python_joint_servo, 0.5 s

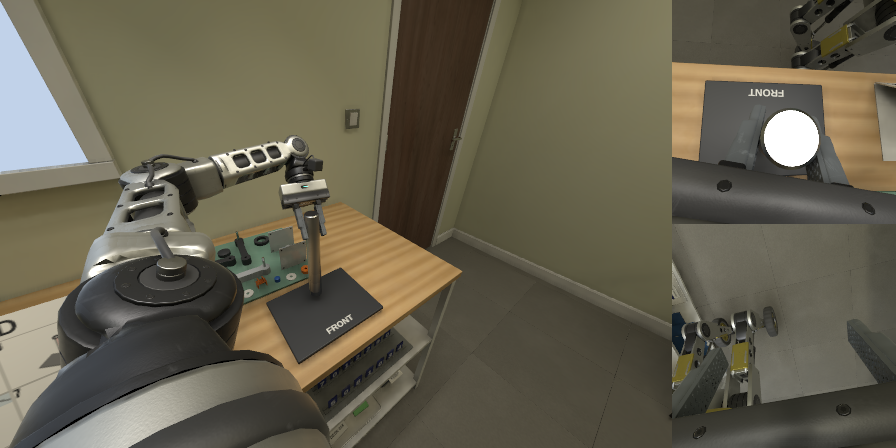R joints 156 81 -130 122 -69 106 -139, 307 -349 1078, 0 0 -100, 0 -100 0, 110. L joints 69 93 -66 80 128 -108 74, 306 471 1012, -13 -63 -77, -98 19 0, 34. Torso joints 396. Base. Head 55 30. Camera 92 74 1294, 50 71 -50, 82 -57 0
right.servo_j([2.716, 1.416, -2.275, 2.133, -1.207, 1.854, -2.431])
right.gripper.move(0.110)
left.servo_j([1.207, 1.621, -1.152, 1.400, 2.242, -1.879, 1.287])
left.gripper.move(0.034)
torso.move(0.396)
base.move(0.000, 0.000, 0.000)
head.move(0.960, 0.522)

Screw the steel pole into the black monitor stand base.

right.servo_j([2.716, 1.418, -2.275, 2.134, -1.208, 1.855, -2.432])
left.servo_j([1.196, 1.622, -1.160, 1.401, 2.242, -1.863, 1.274])
left.gripper.move(0.000)
